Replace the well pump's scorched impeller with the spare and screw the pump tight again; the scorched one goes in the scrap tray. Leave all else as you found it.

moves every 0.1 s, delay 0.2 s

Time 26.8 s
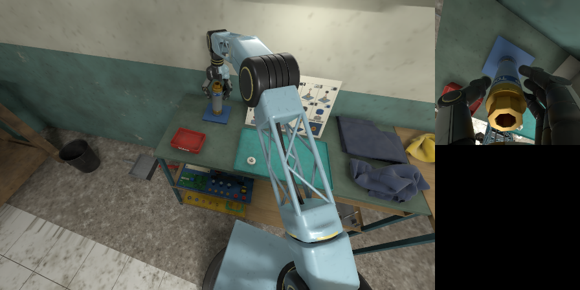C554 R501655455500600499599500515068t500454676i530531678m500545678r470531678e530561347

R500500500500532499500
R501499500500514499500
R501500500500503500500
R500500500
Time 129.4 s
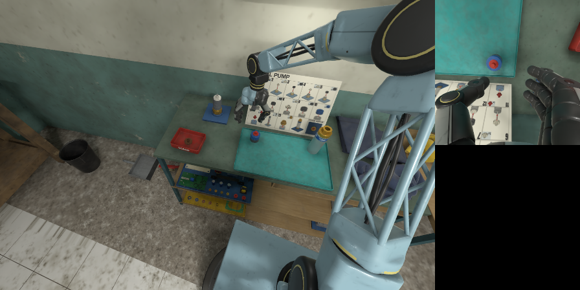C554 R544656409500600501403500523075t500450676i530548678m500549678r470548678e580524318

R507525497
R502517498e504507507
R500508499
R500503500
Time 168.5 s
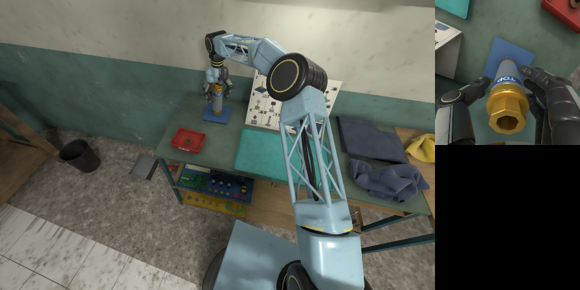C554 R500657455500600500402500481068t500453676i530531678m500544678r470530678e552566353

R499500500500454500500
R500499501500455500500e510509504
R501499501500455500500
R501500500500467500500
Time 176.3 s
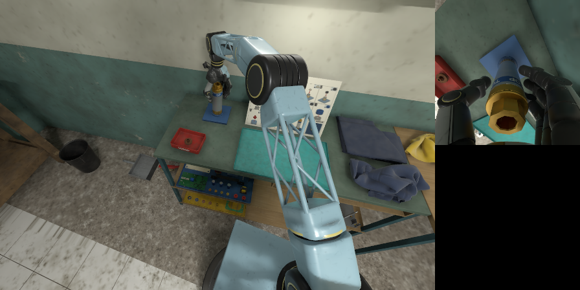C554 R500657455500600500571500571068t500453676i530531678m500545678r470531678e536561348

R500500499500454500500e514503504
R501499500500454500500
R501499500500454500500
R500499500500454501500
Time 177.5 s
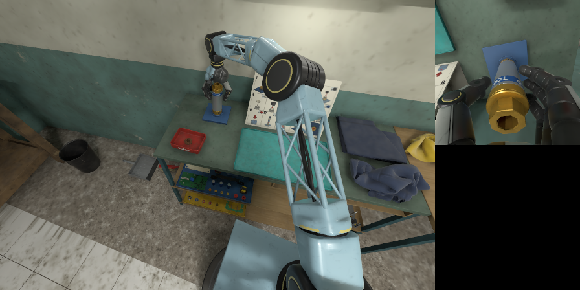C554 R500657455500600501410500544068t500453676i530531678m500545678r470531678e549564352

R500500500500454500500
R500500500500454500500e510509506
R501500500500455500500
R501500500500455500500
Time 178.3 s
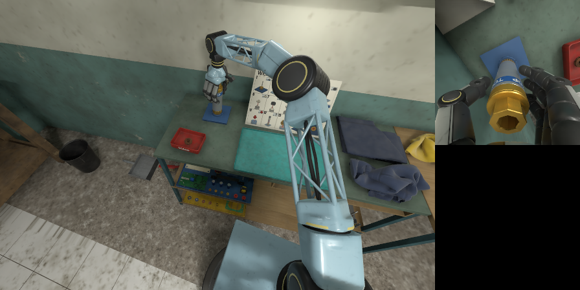C554 R501657455500600500440500420068t500453676i530531678m500545678r470531678e557569355

R500499500
hold
Rt500504500i500496500m500496500r500496500
Rt500513502i500490499m500493502r500490499
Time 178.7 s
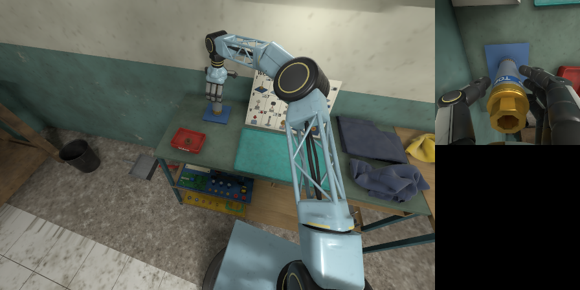C554 R501657455500600500466500406068t500453676i530531678m500545678r470531678e558570355

Rt500520497i500487496m500487498r500487496
Rt500521497i500487496m500487498r500487496
Rt500522494i500488496m500487498r500488496
Rt500524492i500488495m500487497r500488495
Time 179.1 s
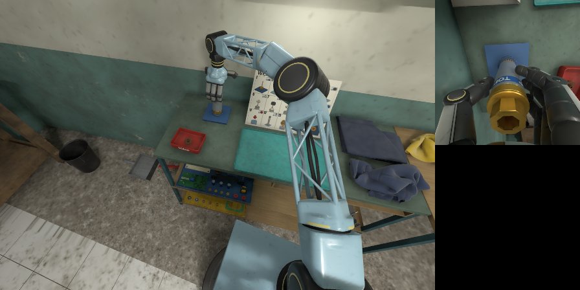C554 R501657455500600500466500406052t500462676i530522676m500538679r470523677e558570355

Rr500488496
Ri500489496
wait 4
R500498499
hold
hold
R500498499500514500500t500504499i500504502m500497499r500502501
R500498499500528500500t500513497i500500501m500493499r500498500
R500498499500539500500t500521494i500495500m500488498r500493499
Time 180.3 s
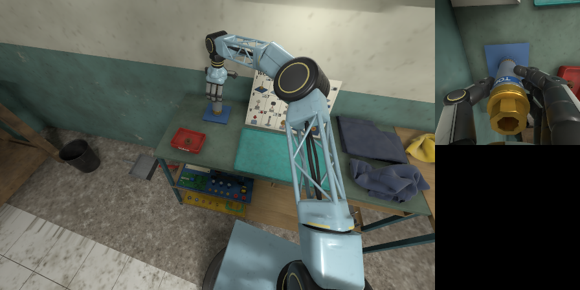C554 R501657455500600500466500406051t500463676i530520675m500538678r470523676e558570355

R500498498500544500500t500524493i500492498m500486497r500490497
R500498498500546500500e494494498
R499498498500546500500i500492498
R499498498500546500500
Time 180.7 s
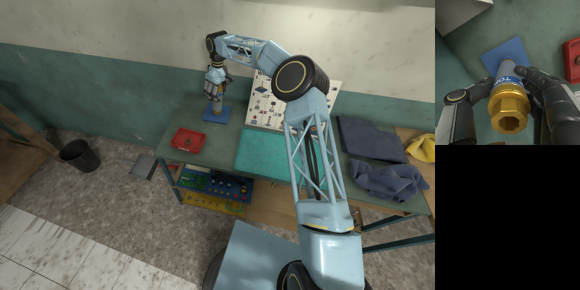C554 R501657455500600500426500433051t500464676i530521677m500538678r470524677e555568354

R499498498500546499500
R499498498500547499500
R499498499500547500500
R499498499500546500500
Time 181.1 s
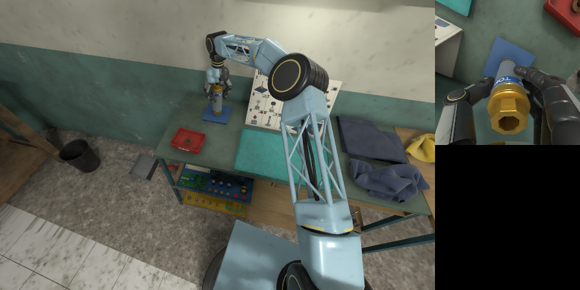C554 R501657454500600500400500492051t500464676i530520677m500538678r470523677e552566353

R499498499500546500500
R499498499500546499500e490496497
R499498499500546499500
R499499499500546499500
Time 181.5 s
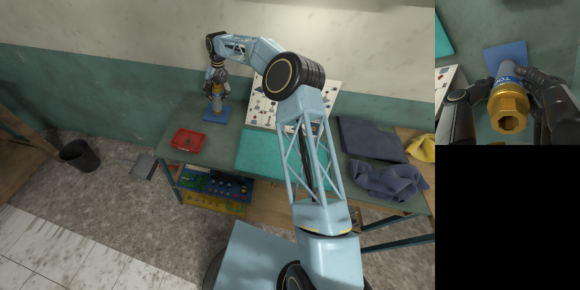C554 R501657454500600500416500555051t500464676i530520677m500538678r470523677e548563351

R499498499500547500500
R499498500500547500500
R499498500500546500500
R499498500500546499500
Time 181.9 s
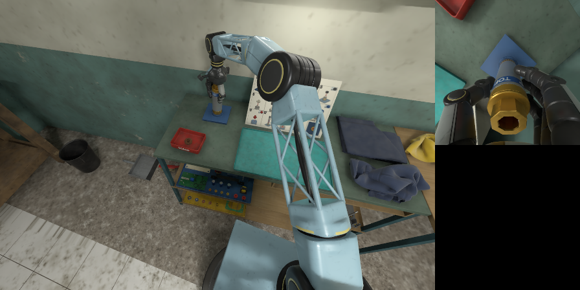C554 R500657454500600500460500591051t500464676i530521677m500538678r470523677e544562350

R499499500500546499500
R499499500500546500500
R500498500500546500500e492500499
R500499500499546500500
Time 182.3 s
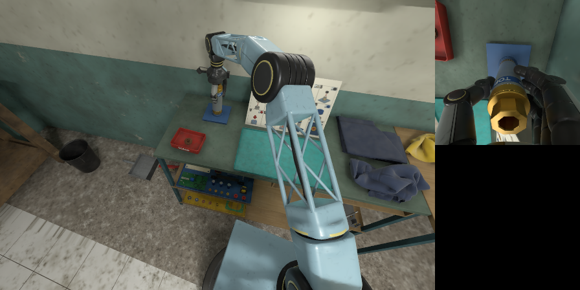C554 R500657454500600500532500595051t500464676i530521677m500538678r470523677e539561349

R500499501499547500500i500491496r500490497
R500499500500546500500
R500499500500542500500
R500498500500537500500
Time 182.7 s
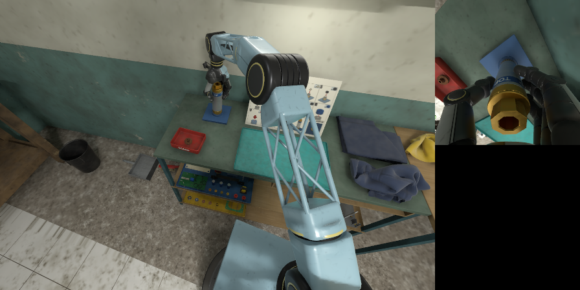C554 R500657455500600500583500555051t500464676i530520677m500538678r470524677e535561348

R501498500500532500500
R501498500500528500500
R501498500500524500500
R501499499500522500500
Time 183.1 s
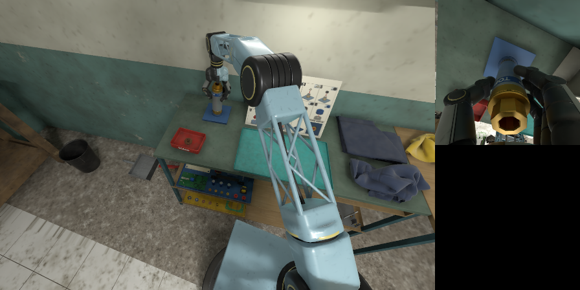C554 R500657455500600500599500510051t500464676i530520676m500538678r470524677e532560347

R501499498500519500500i500495498r500487496
R501499498500516500500
R500498497500511500500i500499499r500485495
R500498497
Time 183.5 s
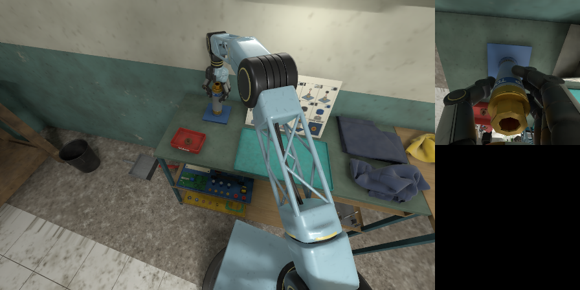C554 R500657455500600500597500476051t500464676i530516675m500538678r470526677e530561346

hold
Ri500501500r500484495
Rt500496500i500506499m500508500r500505500
Rt500483500m500510500r500508500
Rt500483500m500511500
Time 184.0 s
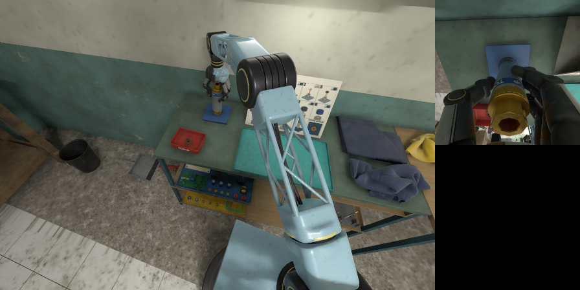C554 R500657455500600500595500469051t500464676i530514675m500538678r470527678e529561346

Rt500483500i500506499r500506500
Rt500498500i500506498m500499500r500499500
Rt500505500r500497500
Rt500508500i500506499m500496500r500496500
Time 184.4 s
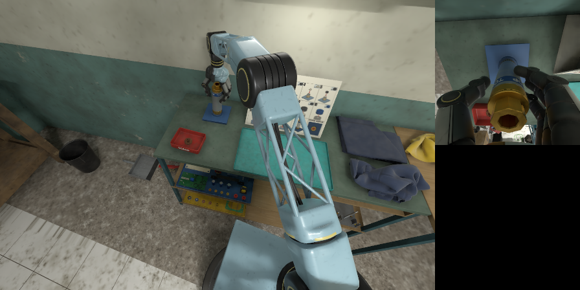C554 R500657455500600500595500467075t500450676i530521674m500549678r470534678e529561346

Ri500508500m500497500
Rt500504500i500510502
Rt500501500i500503502
Rt500499500i500497502
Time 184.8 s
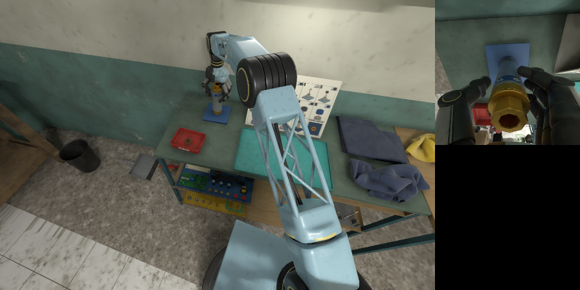C554 R500657455500600500594500467068t500454676i530528672m500546678r470531678e529560346

Ri500495502
Rt500498500i500496502
Ri500499502
Ri500501502
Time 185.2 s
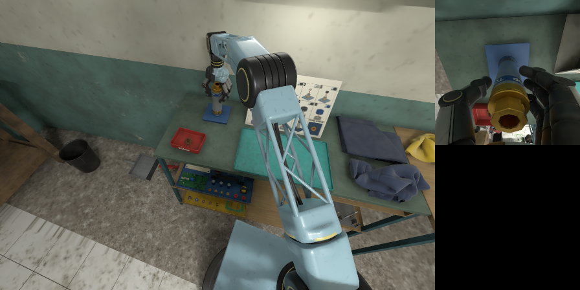C554 R500657455500600500594500467066t500455676i530530675m500545678r470531678e529560346

R500501500i500502502
hold
hold
R501500500
hold
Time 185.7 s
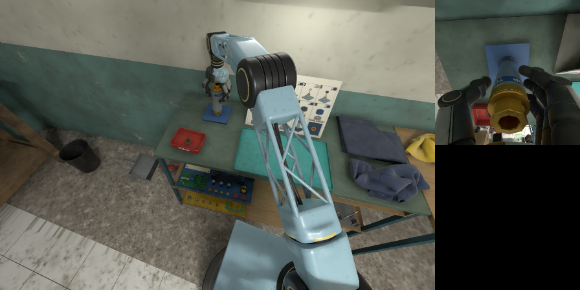C554 R500657455500600500594500467067t500454676i530531678m500545678r470531678e529561346

hold
R500492500t500501500i500512500m500499500r500513501
R500482500t500497500i500516500m500502500r500516501
R500468499t500494500i500518500m500506500r500518500
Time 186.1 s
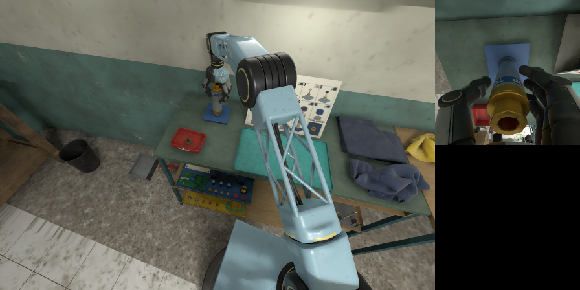C554 R500657455500600500594500467067t500454676i530531678m500545678r470531678e529561346

R500459499t500490500i500515500m500509500r500515500
R500453500t500488500i500513500m500511500r500513500
R501453500t500488500i500512500m500512500r500512500
R502456496
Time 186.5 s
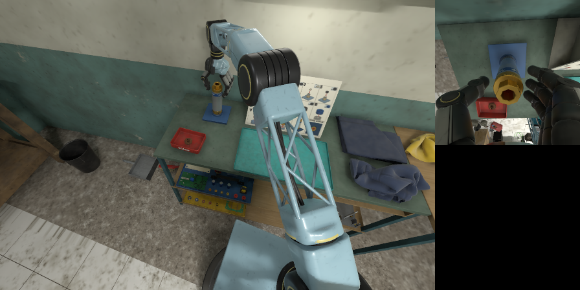C554 R500644455500600500594500467079t500448676i530550678m500551678r470551678e530557344

R503461490
R505473478
R508486467
R511495457e512453465
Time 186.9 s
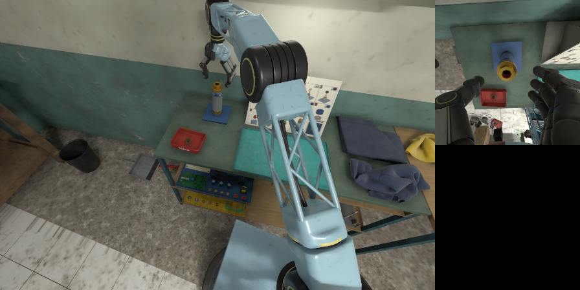C554 R501628453500600500594500467098t500439676i530560678m500560679r470560678e530552341

R512497453
R512499454
R510499458
R508499467
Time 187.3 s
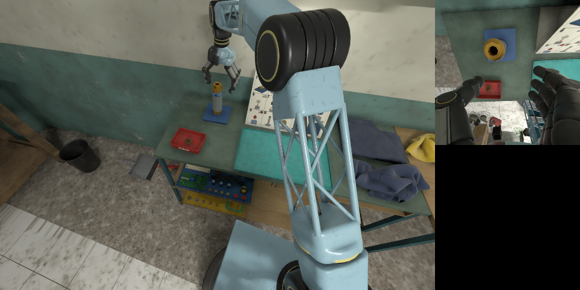C554 R505625438500600500594501467099t500438676i530560678m500561678r470560678e535534328

R506500478
R503500490
R501500497
hold
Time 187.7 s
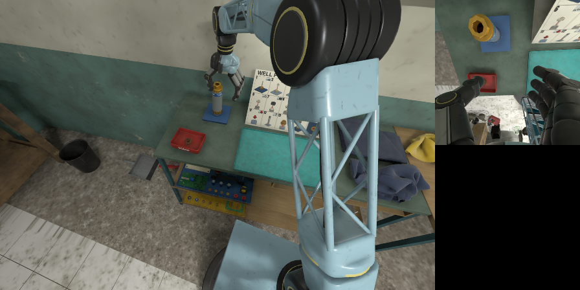C554 R508625424500600501594501467099t500438676i530560678m500561678r470560678e537523316

hold
hold
hold
hold
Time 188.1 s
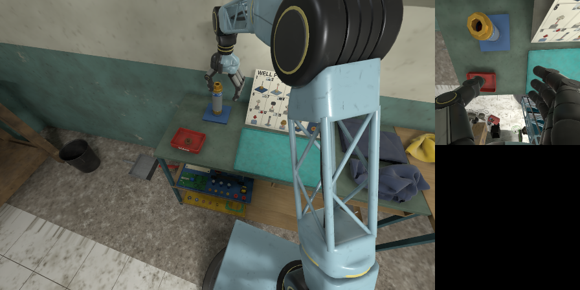C554 R508625423500600500594500467099t500438676i530560678m500561678r470560678e538523316

hold
hold
hold
hold
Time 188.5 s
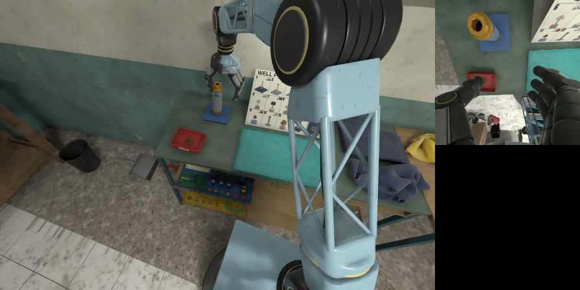C554 R508625423500600500594500467099t500438676i530560678m500561678r470560678e538523316

hold
hold
hold
hold
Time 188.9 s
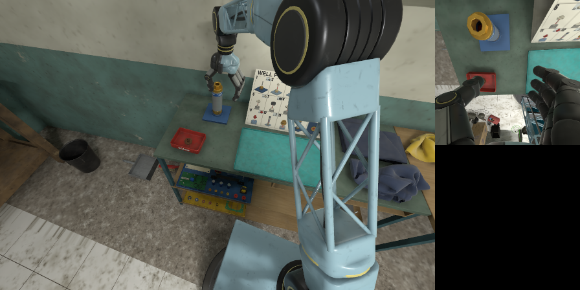C554 R508625423500600500594500467099t500438676i530560678m500561678r470560678e538523316

done
